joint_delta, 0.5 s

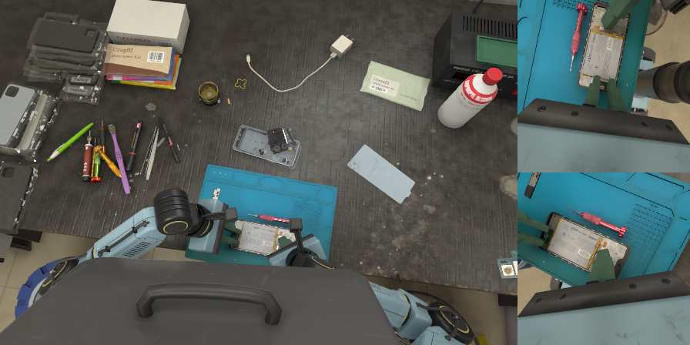R joints 23 34 -62 140 -162 93 41, 297 -66 780, 43 27 -86, 55 -83 1, 0. L joints 19 29 -39 129 58 -92 149, 294 51 791, -2 -53 -85, -100 6 -1, 14. Torso joints 211. Camera 159 -26 1675, 32 4 -95, 13 -99 0

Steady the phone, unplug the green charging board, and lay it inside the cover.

R497500498490501494499501 L496501495492493505493500
